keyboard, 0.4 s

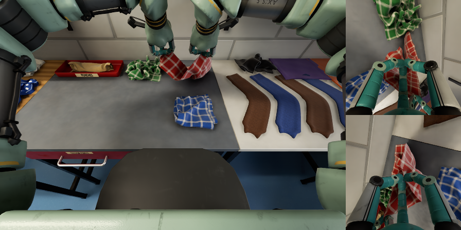R 115 247 515, 14 78 61, -19 62 -76, 0, tips 0 -8 143, 9 4 143, -6 0 141. L -41 248 522, 4 84 54, -20 -52 83, 0, tips 0 9 143, 5 -2 141, -5 -4 141. Base. Head 0 52. Camera 1207, 0 79 62, 100 0 0

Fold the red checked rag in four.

R> a9 r62 s9 i2 q2 j3 z18 L> a16 r62 s9 i4 l1 z19
